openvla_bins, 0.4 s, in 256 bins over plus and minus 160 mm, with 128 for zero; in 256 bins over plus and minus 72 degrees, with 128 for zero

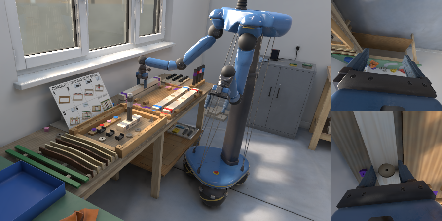R -206 -210 2188, -7 91 42, 89 25 -39, 58. L 269 -12 1400, -37 92 -12, 84 28 -47, 94. Base. Camera 790, 7 -91 -41

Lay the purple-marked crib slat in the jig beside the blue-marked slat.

171 128 109 128 128 128 130 128 128 128 128 128 128 255 128 128 128
